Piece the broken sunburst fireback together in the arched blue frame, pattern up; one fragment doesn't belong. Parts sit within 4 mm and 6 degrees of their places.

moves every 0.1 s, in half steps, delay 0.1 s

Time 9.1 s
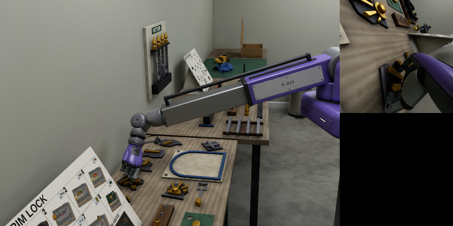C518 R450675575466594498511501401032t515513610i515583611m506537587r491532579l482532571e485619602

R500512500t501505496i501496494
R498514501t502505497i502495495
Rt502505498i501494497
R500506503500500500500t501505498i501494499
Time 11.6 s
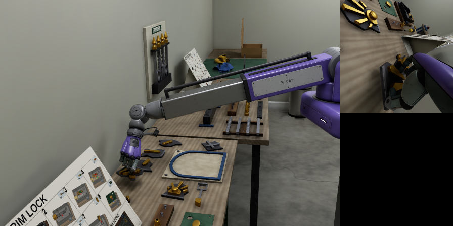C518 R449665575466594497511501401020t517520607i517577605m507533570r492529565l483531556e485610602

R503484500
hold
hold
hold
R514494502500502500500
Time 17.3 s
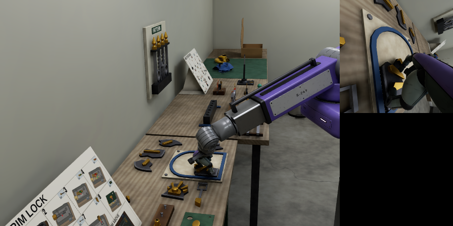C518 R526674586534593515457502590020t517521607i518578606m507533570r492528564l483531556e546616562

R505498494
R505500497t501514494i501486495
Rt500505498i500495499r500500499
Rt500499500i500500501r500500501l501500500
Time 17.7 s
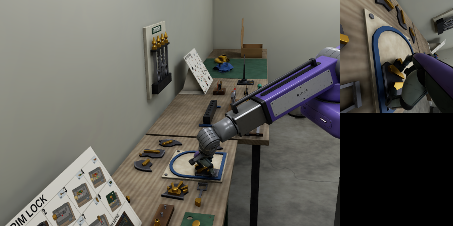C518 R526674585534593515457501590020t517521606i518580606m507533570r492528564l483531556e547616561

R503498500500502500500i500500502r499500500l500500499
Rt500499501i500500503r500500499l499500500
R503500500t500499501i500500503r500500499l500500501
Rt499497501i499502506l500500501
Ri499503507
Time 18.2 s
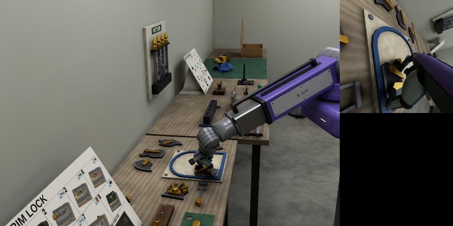C518 R526673585534593515457501590023t516519608i518581609m507533570r492528564l483531556e546616561

Ri500504507
Ri500504505
R505508504i500504503
R505506504i500505502
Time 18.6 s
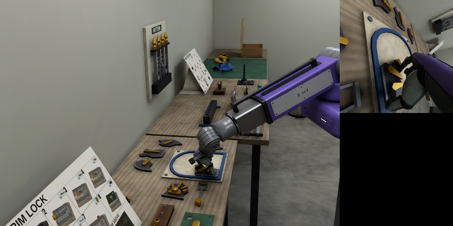C518 R526672584533593516457499590025t516517608i517582615m507533570r492528564l483531556e546615560

R505506504
hold
Ri501504501
R502506503i501504500
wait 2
R502498503499500498500i501503500
R501492502500500500500
R500488500i501502499
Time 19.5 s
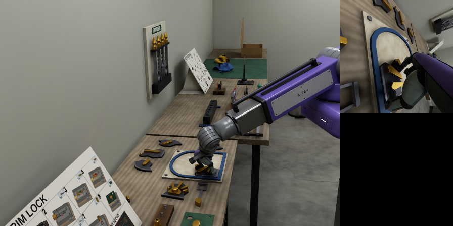C518 R526672585534593516457500590027t516517608i517586615m507533570r492528564l483531556e547615560

R500484500t500497500i499498497m500501507r500500504l500501504
R501480502i498497496m500501511r499501509l500500506
R499472498500502503500i498496496m500502511l500500510
R487458485499510516500i499497496m499503510r499502508l500500510
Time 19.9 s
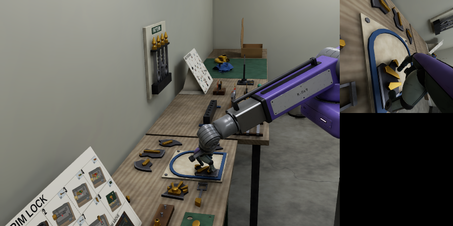C518 R526669585534593516457500590029t515515608i516584612m507533578r492529570l483531560e547611560

R473448468496520529500i499498497r500501503l500500506
R457452449494532541500r500501503l500500504
R444466437491544546500t500502499i500499498m500501502r500501502l500501504
R434480427491552543500t501505498i501496497
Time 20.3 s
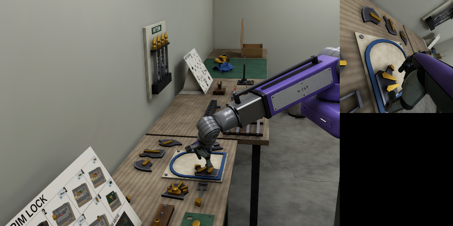C518 R520660577516598510472495596030t515514608i515581608m506536586r491530577l482531568e544604554

R429490423489554537500t501508496i501492497
R425498418490558527500t502510497i502490498l500501501
R424506419489558520500t501509498i501493499
R428514426490552514500t501504499i501495500
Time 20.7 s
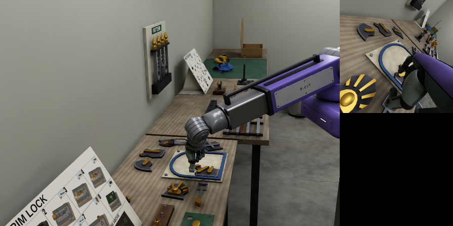C518 R507659563497600502505498600019t516522605i517574605m506536586r491531578l482532570e533603544

R441518436491544511500t500502500i500496500
R459522455491530509500t500501500
R477520474493516505500t500502500
R491512491497506502500t500501499i500496499m500499500r500500499
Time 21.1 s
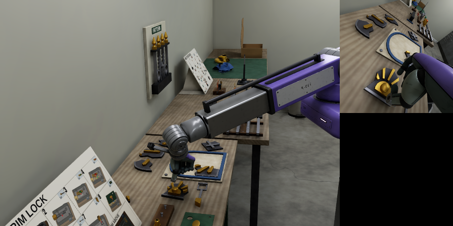C518 R494663550488599499536506593010t517527604i517568605m506536586r491531578l482532570e515606533

Rt500499500i500499500m500500501
Rt500501499i500498499m500500501
Rt501500500i500501500
Rt500501500
hold
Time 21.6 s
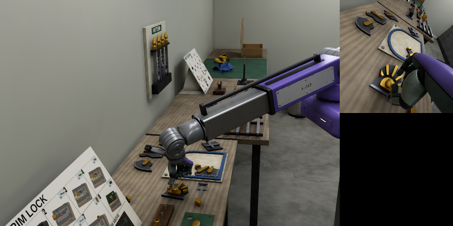C518 R493664549488599498537507593008t518528604i518567605m506536587r491531578l482532570e515607533

R501500502500500497500
R501510502503498490500
R498520501506498484500
R498530501506498481500
R498534501506500484500
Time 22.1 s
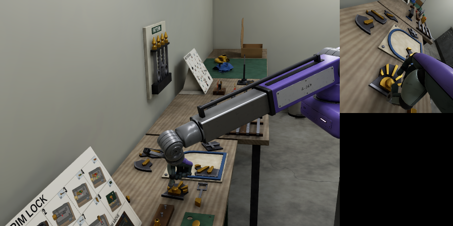C518 R493667549495600500536502593008t517528604i518567605m506536587r491531578l482532570e511611531

R501532502503500490500
R501526502
R501518502
R501514502
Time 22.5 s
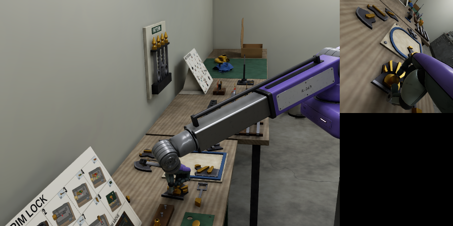C518 R493672549501600502536497593008t517528604i518567605m506536587r491531578l482532570e508616530

R501510502
R501506502t500501500
R502502503t500505500
R502502503
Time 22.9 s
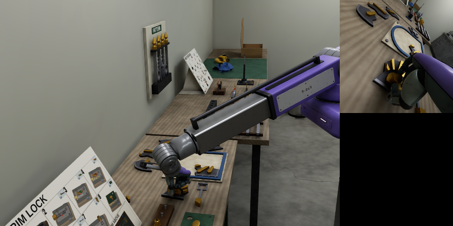C518 R493675549501600503536497593008t517529604i518567605m506536587r491531578l482532570e508618530

hold
Rt500501499i500498500m500500499
Rt501507496i501491497m500499496r500499496l501500498
Rt502513493i503486493m500498496l501499496
Rt502515493i503486493m500498496r500499496l502499496
Rt502516493i503485493m500498496r500499496l502499496
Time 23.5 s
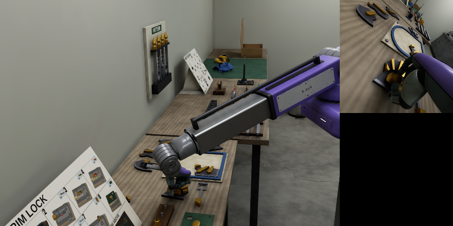C518 R493675549501600503536497593004t518531603i519565604m506535584r491531576l482531567e509618531

Rm500498496r500499496l501500496
Rm500499496r500499496l501499496
Rt501516492m501499496r500499496l501499496
Rm501499496r500499496l501500496
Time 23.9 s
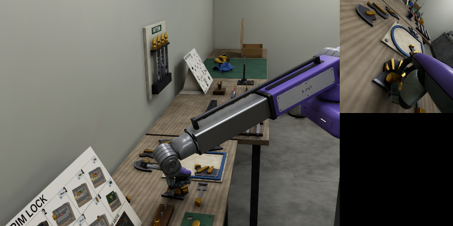C518 R494675549500600502537498593002t518531604i521565604m506533579r492530572l484531562e509618531

Rm500499496r500499496
R500500503m500499496r500499496
R500498503m500499496r500500496l500500498
hold
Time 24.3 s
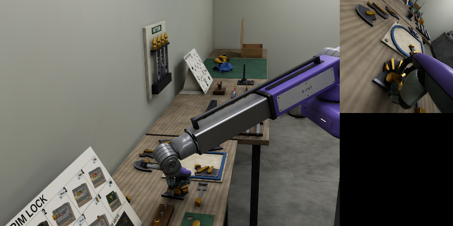C518 R494675549500600502537498593002t518532604i521565604m507532575r492529568l484531558e509618531

R501496502t502516491m500500497r500500496
R501494502
R501492502
R501488502
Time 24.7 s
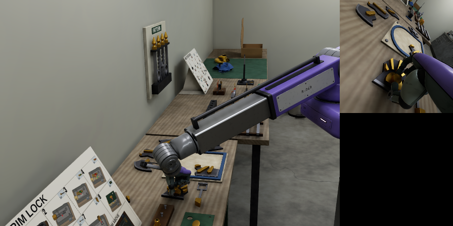C518 R494674549501600502537498593002t518532605i521565605m507532571r492528565l483531556e509617531

R501480502
R502470503
R502464503
R502456503
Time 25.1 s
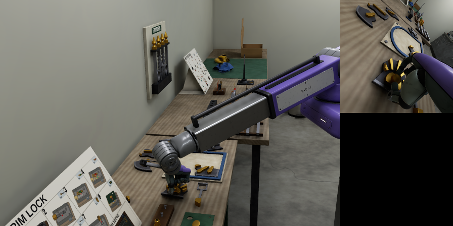C518 R494671549501600502536498593002t518532605i521565605m507532571r492528565l483531556e509614531

R501454502
R501456502
R501466502
R501470502
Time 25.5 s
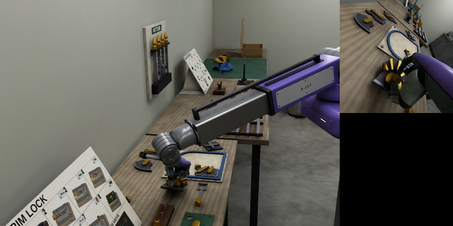C518 R494664549501600502536498593002t518532605i521565605m507532571r492528565l483531556e509608531

R501478502
R501484502
R501490502
hold
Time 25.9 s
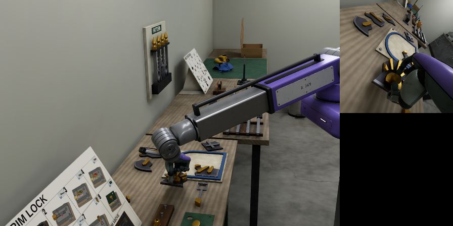C518 R493661549501600502536498593002t518532605i521565605m507532571r492528565l483531556e509606531

hold
hold
R503492515502496499500
R503490529502492499500
R505486553502478499500
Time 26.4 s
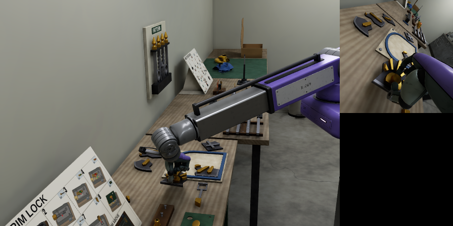C518 R494661550501600502535497594002t518532605i521565606m507532571r492528565l483531556e510606533

R507486569500464500500
R509486582500448500500
R509488582502440499500
R507488580503436500500t503516490i500485490m500501499r500501498
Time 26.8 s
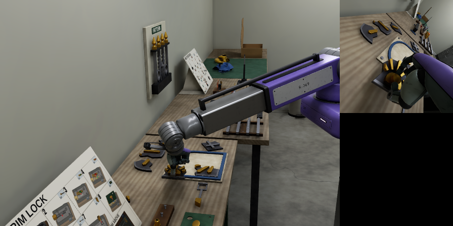C518 R494660563501600502510498599002t518532605i521565606m507532571r492528565l483531556e519604545

R508490577503436500500
R507492576501436502500
R507492573501436502500
R506494571501436502500
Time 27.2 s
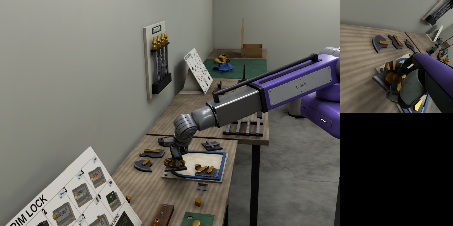C518 R495659578501600503468498595002t520532605i518565605m507532570r492529564l483531556e532603560

R508494570503434500500
R508496570502436503500
R508496570502436503500
R508498570501434502500
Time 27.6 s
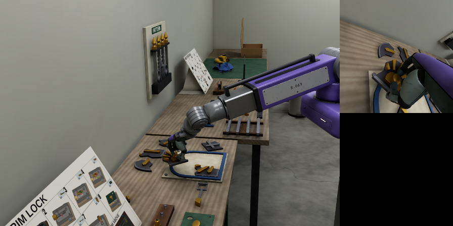C518 R496659591499600504432497573002t520532605i518565605m507533570r492529564l483531556e543603578

R507502569501436502500
R505504563500442503500
R505506555501450504500
R503508539501466504500
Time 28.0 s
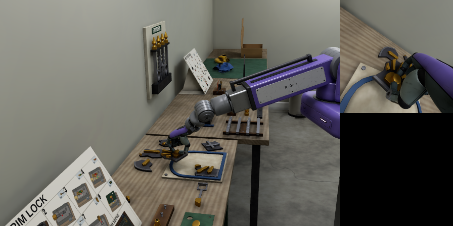C518 R497661603498600503408497540002t520532605i518565605m507533570r492529564l483531556e550604596

R504508527501480502500t500516491i503486492
R502504513
R502498506501496502500
R501496502500500503500
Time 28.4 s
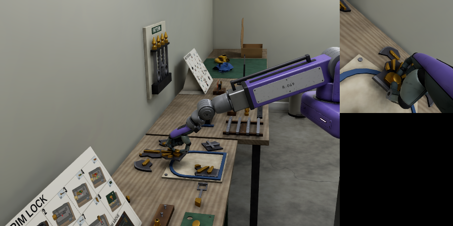C518 R497663608497600504404496528002t519532605i518565605m507533570r492529564l483531556e550606601

hold
hold
B496501500
B485502500
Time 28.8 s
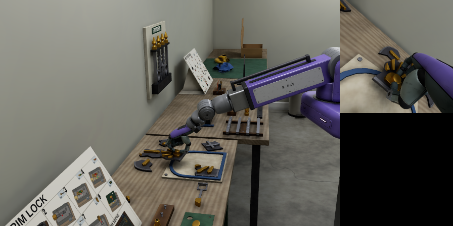C518 R497663608496600503404496528002t519532605i518565605m507533570r492529564l483531556e551606601

B469505500
B455507500
B446508500
B442508500
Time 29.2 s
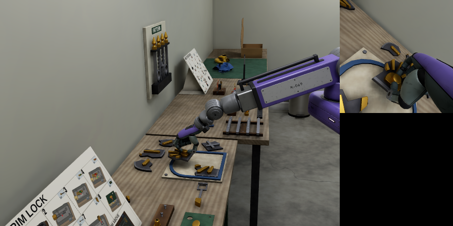C518 R511663607496600503404496528002t519532605i518565605m507533570r492529564l483531556e568606600

B445508500
B455507500
B468505500
B485503500
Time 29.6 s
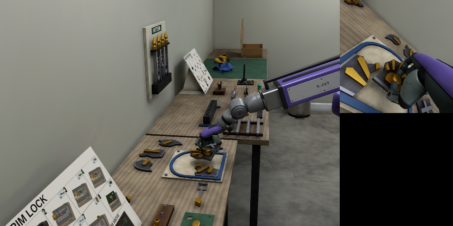C518 R532663606496600503404495528002t519532605i518565605m507533570r492529564l483531556e587606599

hold
Rt500516491i503485491
hold
R503492500
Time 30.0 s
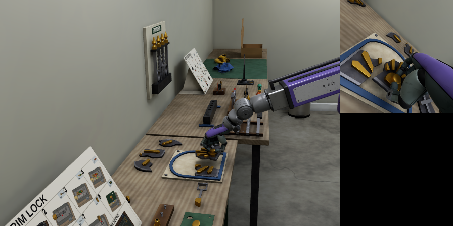C518 R534663606497600503404496528002t519532605i520565605m507533570r492529564l483531556e587606599

hold
hold
hold
R503502500501506502500
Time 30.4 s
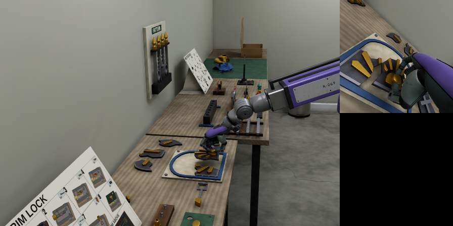C518 R534663606496600503404496528002t517532605i522565606m507533570r492529564l483531556e587606599

R503508500503512500500
R503512498503514500500
R502514499503512500500
R502514499501508502500
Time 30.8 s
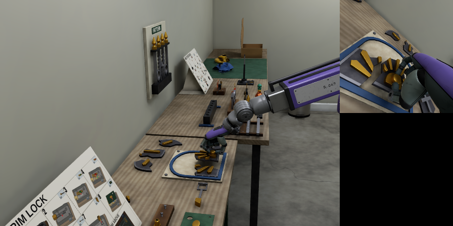C518 R534665606497600505406495534002t517532605i522565606m507533570r492529564l483531556e587608596

R503514500t504515491i500485490
R503510500
R501508502
R501508502
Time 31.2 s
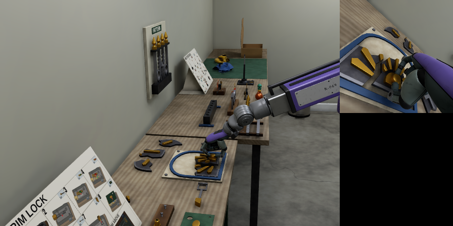C518 R534669606497600505407495537002t517532605i524565606m507533570r492529564l483531556e587611596

R503508500
R503506498
R504502495
R505500489t504515491i497484489
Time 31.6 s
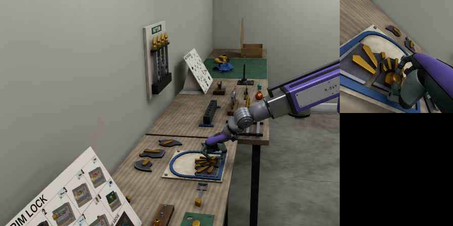C518 R534671606497600506407495537001t518532605i524565606m507533570r492529564l483531556e587613595

R507498485
R509496484
R508496487i500485490
R507496493
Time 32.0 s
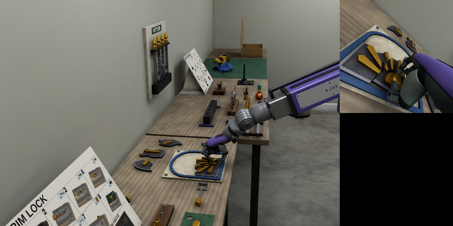C518 R535672603497600506407495537002t518532605i520565605m507533570r492529564l483531556e587613593

R507500495t503512494i501488494
Rt502504498i502496498r500500499
Rt501500500i502500500r500500501l501500500
Rt500499501r499500500l499500500
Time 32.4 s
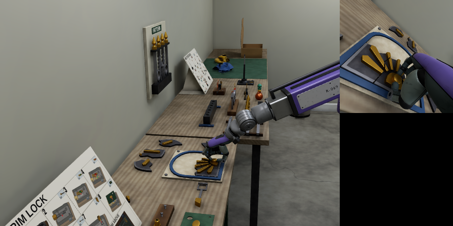C518 R536672602497600505407495537002t518532604i518567606m507533570r492529564l483531556e588613593

Rt500498501i501500500r500500499l499500500
Rt500497500r500500499l500500501
Rt500496500i500501500l501500500
Ri500501499
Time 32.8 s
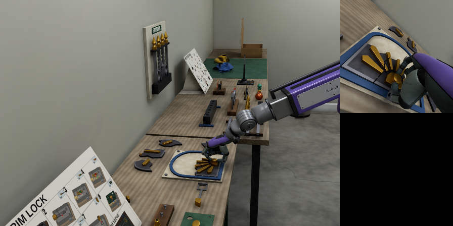C518 R536672602496600505407495537005t518530605i520569606m507533570r492529565l483530556e588613593

Ri500501499
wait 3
R500498503
R500496503
Ri500499500
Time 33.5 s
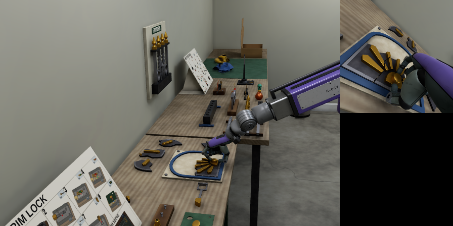C518 R536672602496600505407495537009t518528605i520570606m507533570r492529565l483530556e588613593

Rt500499500i499499500m500501507r500500503l500500506
Ri498499500m500501511r499501506l500500505
Rm500502511l499501510
hold
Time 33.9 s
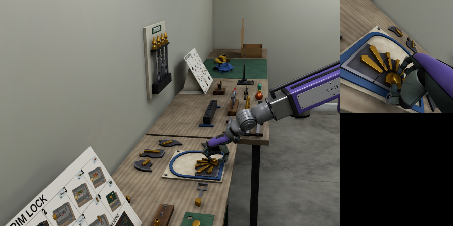C518 R536672602496600505407495537009t518527605i518569606m507533578r492529569l483530560e588613593

Rr500501503
R501496502r500500503
R501494502r500500502
R501490502l501500501
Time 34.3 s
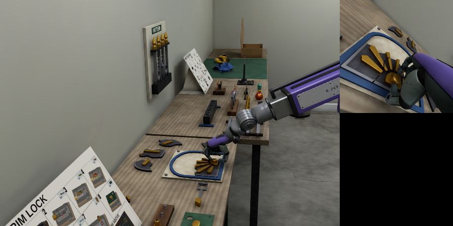C518 R536672602496600505407495537010t518527605i518569606m507535582r492530573l482531566e588613593

R500486500
R500482500m499501503r500500502l501501502
R503478500m499501504r500501503
R492466489498498504500t499500500l500501502
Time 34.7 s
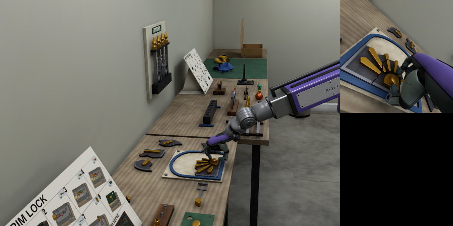C518 R536669602496600505407495537010t518527605i518569606m506535583r492530575l482531567e588610593

R471450469495496511500m500501502l500501502
R444448441494494516500m500501502l500501502
R425460418491492519500r500500501
R412476406491490519500t500496500i499503500
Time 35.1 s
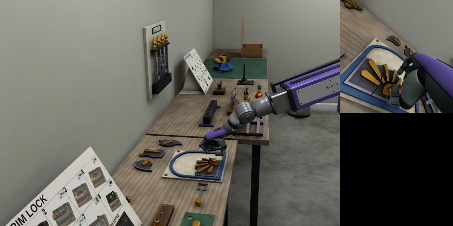C518 R529661595489599503407489534011t517527605i518569606m506536586r492531577l482532569e584606587

R407488399490490514500t499493501i499506500l500500501
R404496398490490510500t499491502i499509500
R403502397490490502500t498489504i498511504
R407506406490490500500t498492504i498508505
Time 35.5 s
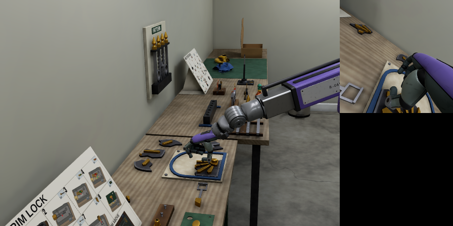C518 R511658575482598496406484529022t517519606i517576606m506536587r492531578l482532570e569607574

R419508415492492499500
R437508434492494499500
R457504457
R476502476
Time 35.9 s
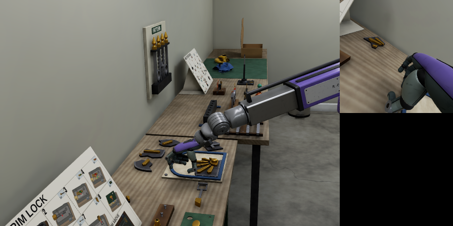C518 R496660559484598490404487526032t515513610i515583611m506536587r492531578l482532570e555608565

hold
hold
hold
hold
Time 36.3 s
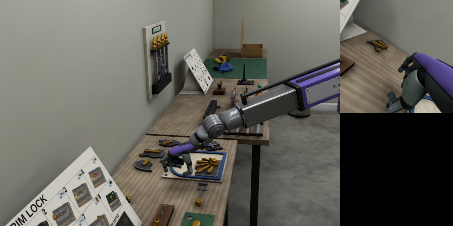C518 R494661557484598489404487525032t515513610i515583611m506536587r492531578l482532570e553609564

hold
B503501500
B510502500
B522505500
B534507500
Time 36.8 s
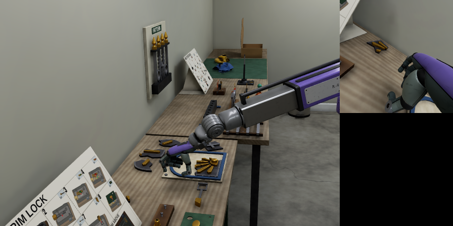C518 R491660556483598489404487525032t515513610i515583611m506536587r492531578l482532570e550609563

R497502500 B544509500
B551511501
B556512501
B559513501
